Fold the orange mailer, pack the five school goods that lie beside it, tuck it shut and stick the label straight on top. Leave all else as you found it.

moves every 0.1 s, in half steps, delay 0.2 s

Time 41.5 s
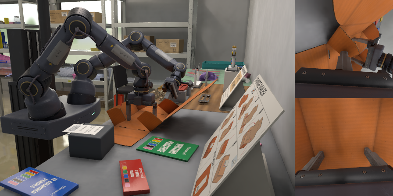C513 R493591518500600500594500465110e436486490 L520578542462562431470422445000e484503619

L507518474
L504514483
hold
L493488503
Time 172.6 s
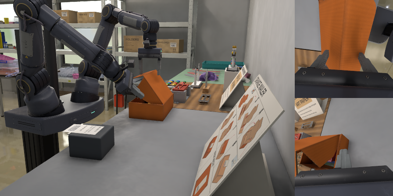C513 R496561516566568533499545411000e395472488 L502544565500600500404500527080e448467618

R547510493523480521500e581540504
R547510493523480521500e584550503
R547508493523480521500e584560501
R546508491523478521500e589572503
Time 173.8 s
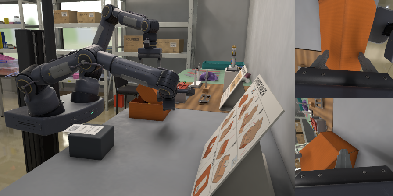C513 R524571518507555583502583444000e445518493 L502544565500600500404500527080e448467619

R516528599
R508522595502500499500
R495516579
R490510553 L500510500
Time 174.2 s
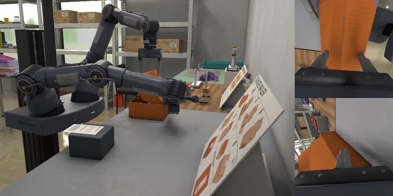C513 R527578538499550586500586450000e453533502 L502544565500600500404500526080e448467619

R493504522 L500528500
L502542499
R496500500 L502546499
L498548501499500498500
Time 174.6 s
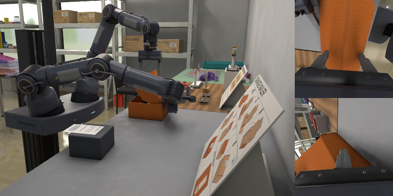C513 R527580547499550587500587450000e453527506 L503547565500600500404500526080e449467618

L493548503500500494500
L491544504496500484500
L491538504493500475500
L491530504493500471500
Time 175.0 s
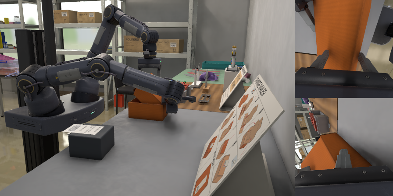C513 R527580547499550587500587450000e453527506 L502557565502600500404502526081e451468617

L490528502493500471500
L490526502494500472497
L490522502493500475524
L488518502497500493500
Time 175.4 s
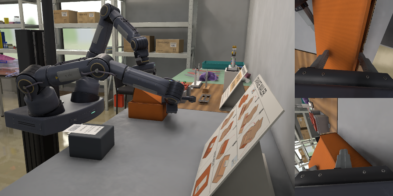C513 R527580547499550586500586450000e453527506 L500564565522597494406523526081e446466620

L486512503504500518500
L484506504510500533500
L482500504510500539500
L482498504509500535500
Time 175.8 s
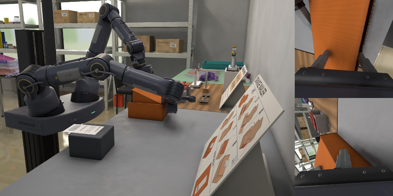C513 R526580547499550587500587450000e453527506 L498567566522597494406523526083e444466621

L484504502505500526500
L484514504504500516500
L486522503
L488524502
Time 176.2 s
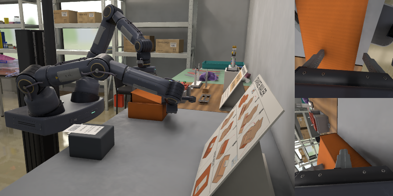C513 R527580547499550586500586450000e453527506 L496567567502600499404502526105e450468618

L492522501
L494516500
hold
hold
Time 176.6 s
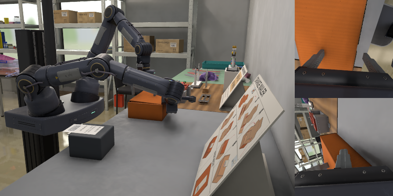C513 R527580547499550586500586450000e453527506 L495572567501600499404501526105e452469616

hold
R496494495502500499526 L496494501
R491474471502506499500 L496456501
R479450444504512499500e470440454 L498416501501498502460
R458434434507518495500 L499408503500488500460
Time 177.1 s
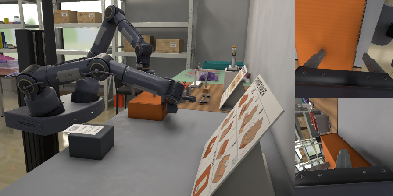C513 R526580546499550587500587450000e453527506 L495571567501600500404501526105e452469616

R440434441507522497500 L504430505500474500460
R433436446507524497500 L510462509500466500460
R428440444509524496500 L515482511500462500460
R426452440509524496500 L512492510500462500467
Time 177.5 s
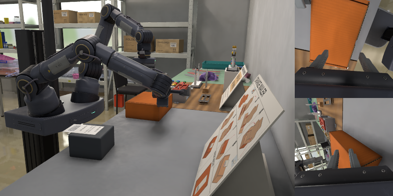C513 R517567533513546588495589455026e442509496 L496555568501600500401501514076e446467621

R423464437507524497500 L512494510500460500500
R420476434507524497500 L512494510500460500500
R417486433509524496500e419460460 L513494512500460500500
R418494435509524496500 L513494512500462500500
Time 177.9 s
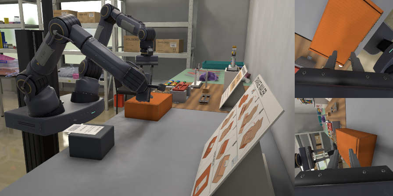C513 R502557520531539587490592462026e424491487 L499553570500600500401500485036e446466621

R417498433507524497500 L513494512500462500500
R418498435507522497500 L511494513500462500500
R417496433509522496500 L512492510500462500500
R419498432509524496500 L512492510500462500500
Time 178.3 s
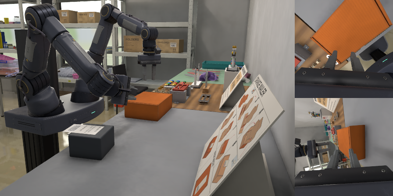C513 R485556506547533582486594470026e407483481 L502552572500600500409500458036e446466621

R419498432509524496500 L513494512500462500500
R417498433507524497500 L512494515500460500500
R417496433507524497500 L514494514500460500500
R417496433509522496500 L513494512499462498500
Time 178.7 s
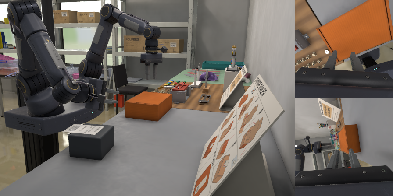C513 R467556491562526574484596479026e394479477 L505551575500600500425500434036e447466620

R416498431509522496500 L513494512500462500500
R417504433509524496500 L512492510500462500500
R420510434507524497500 L513494512500462500500
R419520432507524497500 L514494514500460500500
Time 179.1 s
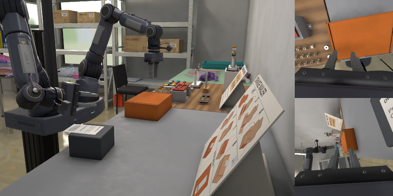C513 R450556476575520563484598487026e384478476 L508550577500600500446500416036e447466620

R422528433509524496500 L511494513500464500500
R423536433509524496500 L507496508500478500500
R427542436507524497500
R458552445506520498500
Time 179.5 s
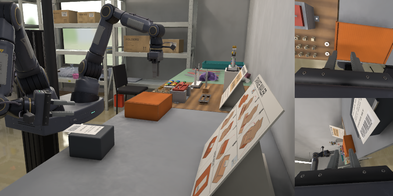C513 R433561462586515549485599497026e379481470 L511549579500600500471500404036e447467619

R488560457506514498500 L499500503499500498500
R502542476504508499500
R501516491
hold
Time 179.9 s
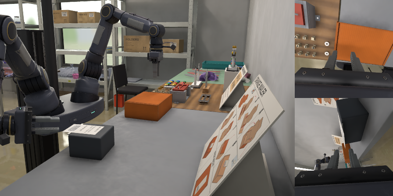C513 R425572451592511539486599503026e379492460 L511549579500600500472500404036e447467619

hold
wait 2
R501498504
hold
R501498504 L501500502
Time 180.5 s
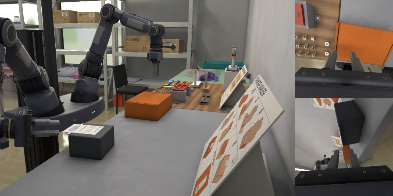C513 R426573450592511538486599503026e379494458 L511549579500600500472500404036e447466619

hold
hold
hold
R520498497
R542498493
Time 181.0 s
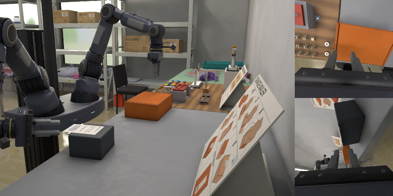C513 R426573450592511538486599503026e379494459 L511549579500600500472500404036e447467618

R552498491
R546498491
R528498494
hold
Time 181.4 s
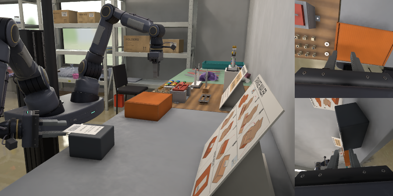C513 R433573449592511538486599503026e382495459 L511549579500600500472500404036e447467619

R501498502
R499498503500500500474
hold
hold
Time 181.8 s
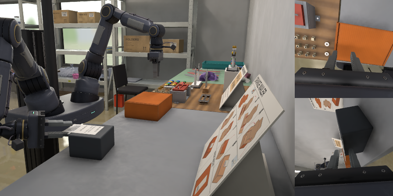C513 R437573448592511538486599504026e383495459 L511549579500600500472500404036e447467619

hold
hold
hold
R497500503
R485482506
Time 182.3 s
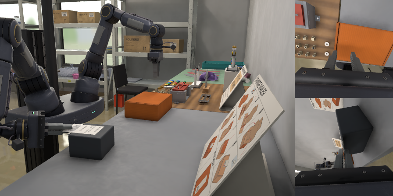C513 R437572448592510538487599504000e383495459 L511549579500600500472500404036e447467619

R471458509
R455432511
R453422511
R469446509
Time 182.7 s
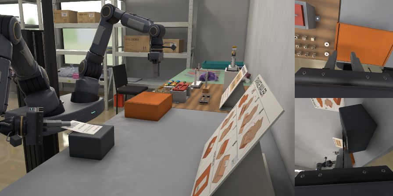C513 R435568449592511538486599503000e381491461 L511549579500600500472500404036e447467619

hold
hold
hold
R526498535
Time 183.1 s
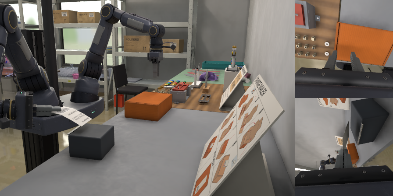C513 R428558450592511538486599504000e377484468 L511549579500600500472500404036e447467619

R552498570499502498500
R565496589
R565498589498504501500
R565498587
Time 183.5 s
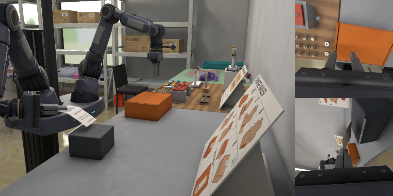C513 R434558457592511538487599504000e377482470 L511549579500600500472500404036e447467619

R563498588500502500500
R563498588500502500500
R561500584500504500500
R559498585
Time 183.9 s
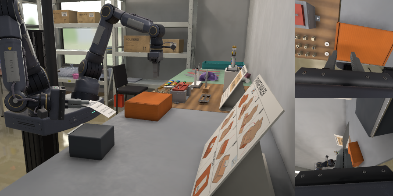C513 R448558475593511536487599504000e379477476 L511549579500600500472500404036e447467619

R560498591500502500500
R555498590500504500500
R554498593
R550498592500504500500
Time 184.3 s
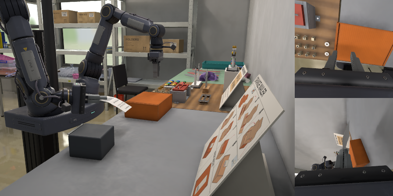C513 R461558493594511534487599504000e384476478 L511549579500600500472500404036e447467619

R550498594
R547500596500504500500
R544500595
R542498600500502500500
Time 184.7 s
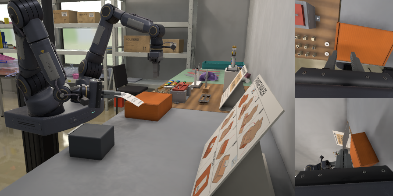C513 R473557513594511531487599504000e395477480 L511549579500600500472500404036e447467619

R542498600500504500500
R538498597e573508563
R539498599500504500500 L498502494
R539498599 L499514462500502500500
